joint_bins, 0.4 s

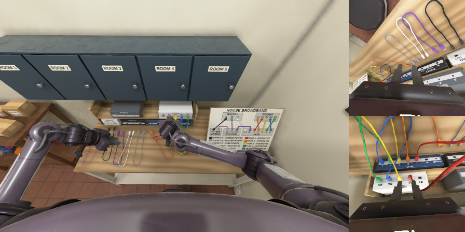R joints 35 18 -75 97 24 -76 53, 539 24 187, 71 -1 -70, 1 100 -1, 25. L joints -13 48 16 113 -82 -22 49, 411 318 184, 32 -33 -89, 72 70 0, 25. Torso joints 785. Base. Head 0 52. Camera 130 2 769, 61 0 -79, 0 -100 0

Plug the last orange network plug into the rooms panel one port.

81 116 225 133 75 124 87 58 128 128 128 127 128 128 128 58 128 128 128 128 128 128
